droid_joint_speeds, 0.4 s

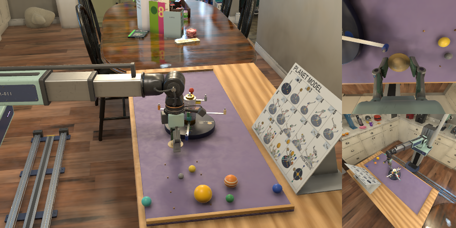R joints 12 92 135 138 0 -92 -12, 768 -152 51, 0 0 -100, 0 -100 0, 52. Torso joints 612. Camera 594 -1371 819, 12 88 -47, 99 -14 -2

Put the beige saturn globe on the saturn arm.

[-0.13, 0.23, 0.058, 0.058, 0.00, -0.23, 0.13, 0.56, 0.000]
